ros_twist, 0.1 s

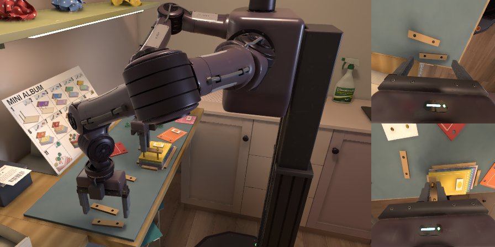R 389 77 90, 0 0 -100, -2 -100 0, 17. L 394 363 61, 0 0 -100, -99 -12 0, 100. Base. Camera 68 868 615, 20 -87 -46, -97 -23 2

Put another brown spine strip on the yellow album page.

right_twist: {linear: {x: 0.001, y: 0.001, z: -0.088}, angular: {x: 0.00, y: 0.00, z: 0.00}}
right_gripper: {position: 0.008}
left_twist: {linear: {x: 0.000, y: 0.000, z: 0.000}, angular: {x: 0.00, y: 0.00, z: 0.00}}
left_gripper: {position: 0.100}
cmd_vel: {linear: {x: 0.000, y: 0.000}, angular: {z: 0.00}}
